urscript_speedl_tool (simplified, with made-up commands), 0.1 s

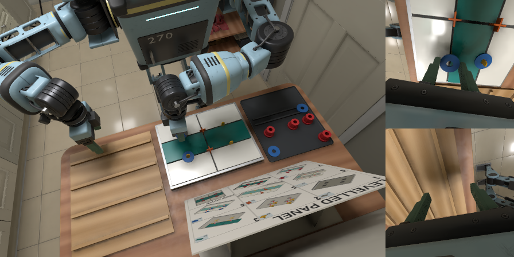R -351 595 321, 1 100 -1, -30 1 95, 81. L -88 638 357, -1 100 -1, 17 0 -99, 39. Base. Camera 701, -6 86 50, 100 7 0

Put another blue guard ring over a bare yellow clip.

right: speedl(in_tool([0.000, 0.000, 0.000, 0.00, 0.00, 0.00]), a=5)
right: rq_move(66)
left: speedl(in_tool([-0.001, 0.000, 0.020, 0.00, 0.00, 0.00]), a=5)
left: rq_move(189)
set_base([0.000, 0.000, 0.00])
